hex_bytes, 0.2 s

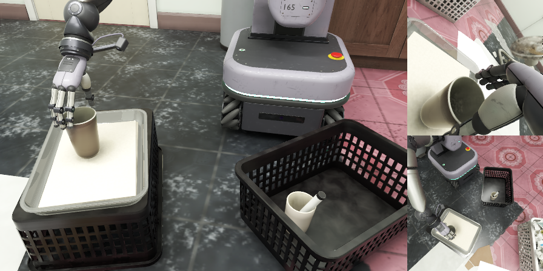R -260 356 571, -1 100 -7, -18 -7 -98, 81, tips 12 -11 103, 17 89 104, 3 90 106, -10 90 102. Camera 636, 0 59 81, 100 0 0

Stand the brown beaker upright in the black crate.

7F77F7870800800800000800800800800800800800800800800800800
